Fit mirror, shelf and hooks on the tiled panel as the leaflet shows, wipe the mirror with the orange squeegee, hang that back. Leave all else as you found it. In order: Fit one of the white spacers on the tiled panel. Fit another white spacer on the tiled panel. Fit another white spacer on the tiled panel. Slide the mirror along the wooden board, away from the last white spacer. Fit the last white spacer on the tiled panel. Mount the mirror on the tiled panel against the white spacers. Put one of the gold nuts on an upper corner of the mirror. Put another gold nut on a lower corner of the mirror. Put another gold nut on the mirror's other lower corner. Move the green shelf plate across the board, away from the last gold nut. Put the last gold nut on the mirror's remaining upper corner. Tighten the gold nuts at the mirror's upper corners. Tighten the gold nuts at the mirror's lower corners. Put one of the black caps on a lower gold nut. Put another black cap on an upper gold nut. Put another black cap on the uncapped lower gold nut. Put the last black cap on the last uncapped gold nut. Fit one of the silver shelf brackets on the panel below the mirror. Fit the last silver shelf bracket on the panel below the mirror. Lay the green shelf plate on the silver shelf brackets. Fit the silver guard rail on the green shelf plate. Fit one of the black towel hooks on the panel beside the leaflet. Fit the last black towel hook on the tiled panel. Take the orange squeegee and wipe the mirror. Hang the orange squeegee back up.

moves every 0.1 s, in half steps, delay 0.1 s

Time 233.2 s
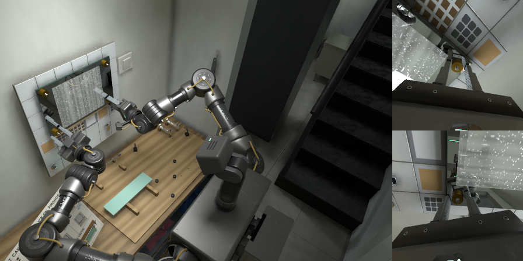C545 R428711499418500558477409467036e527670493 L389710444419500558452555432036e415716336

R500500500594500432500 L502500502596500434500
R502500500581500442500 L502500502582500445500
R502498500547502466500 L502498500549500468500
R500500500516502488500
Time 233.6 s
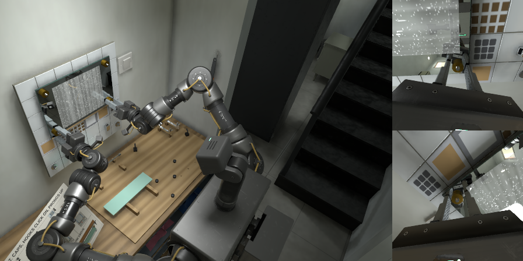C545 R428710499418500557447464423036e523659481 L389710444419500558489598484036e416728339

hold
hold
hold
hold
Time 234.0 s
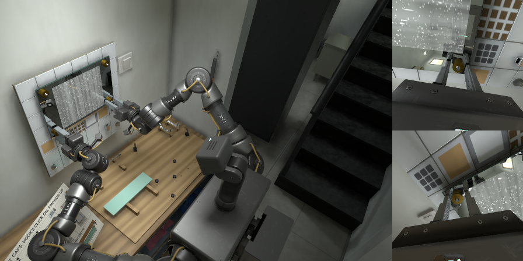C545 R428710499419500558444473422036e522658479 L389710444419500558493599491036e416728339

R500498498
L500500500
hold
L502500502
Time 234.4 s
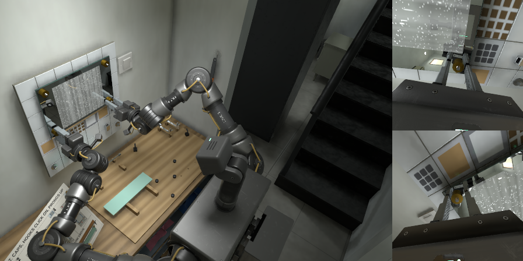C545 R428710499419500558444473422036e522658479 L389710444419500558493599491036e416728339

hold
hold
R500500498500500500480 L500500500500500500480
hold
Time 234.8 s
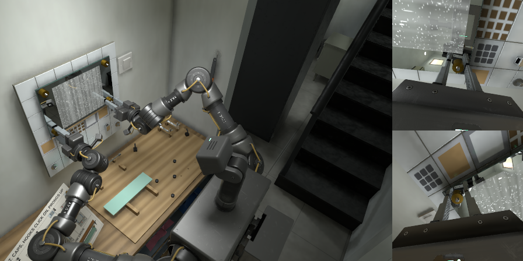C545 R428710499419500558444472422036e522658479 L389710444419500558493599491036e416728339

hold
hold
R500498498498500502500 L502498500498500502500
R500498498469500522500 L502498500469500522500
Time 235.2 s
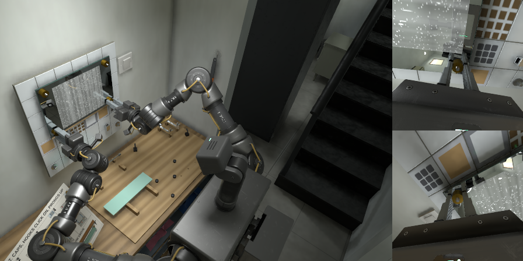C545 R428711499419500558444472422025e522658479 L389710444419500558493599490025e416728339

R498498498433498547500 L502498500433500547500
R498498498410498564500 L502498500411500562500
R500498498404500568500 L500498500406500568500
R500500498404500570500 L500498500406500568500
